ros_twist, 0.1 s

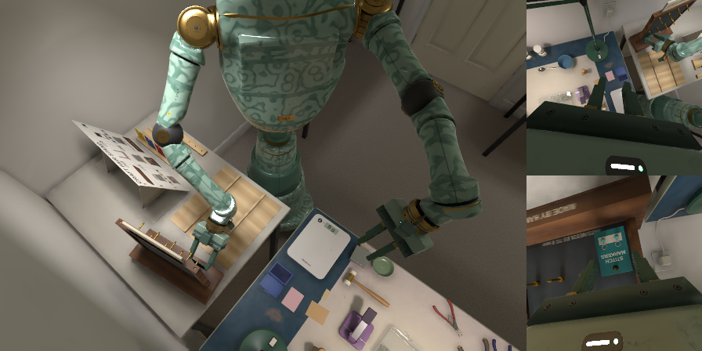R 521 -340 116, 64 -51 -57, 62 79 -1, 61. L 643 98 482, 14 -57 -81, -97 -23 0, 30. Base. Camera 817 -158 1156, -50 6 -87, 12 99 0

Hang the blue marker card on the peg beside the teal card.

right_twist: {linear: {x: -0.057, y: 0.043, z: 0.021}, angular: {x: 0.08, y: 0.03, z: 0.09}}
right_gripper: {position: 0.061}
left_twist: {linear: {x: 0.000, y: 0.000, z: 0.000}, angular: {x: 0.00, y: 0.00, z: 0.00}}
left_gripper: {position: 0.030}
cmd_vel: {linear: {x: 0.000, y: 0.000}, angular: {z: 0.00}}
